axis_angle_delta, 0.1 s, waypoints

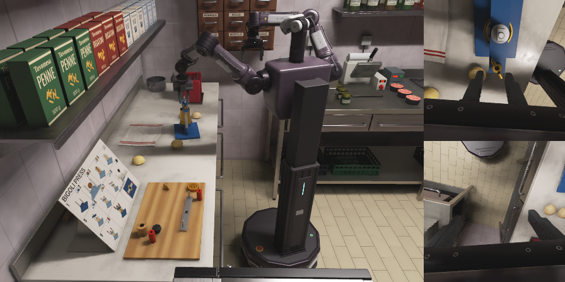R 439 73 430, 0 0 -100, 0 100 0, 110. L 370 523 250, 0 0 -100, -17 -98 0, 35. Base. Camera -1294 823 973, 83 -23 -51, -28 -96 -2

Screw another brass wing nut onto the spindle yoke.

right position: 0.0 0.0 0.0; rotation: 0.68 -0.72 -0.12 0.1
left position: -0.9 0.9 1.4; rotation: -0.45 0.41 -0.79 0.8; gripper: 6.1
base: 0.0 0.0 0.0
